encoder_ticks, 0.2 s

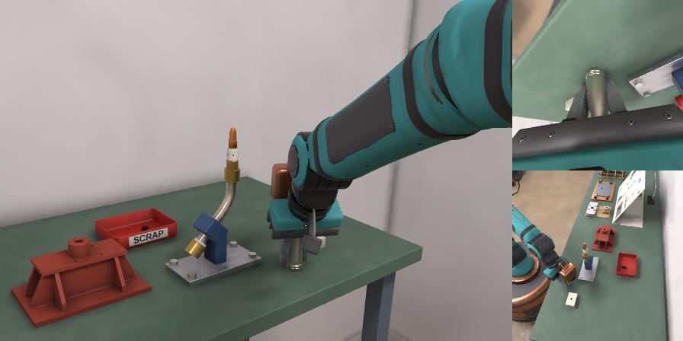R joints 21 -12 129 0 35 -1, 558 -194 824, 44 -17 -88, 36 93 0, 26. Camera -84 340 1222, 78 -55 -29, -56 -82 3
2291,1908,3518,2052,2447,2042,26

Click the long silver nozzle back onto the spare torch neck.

2291,1903,3511,2052,2459,2043,0
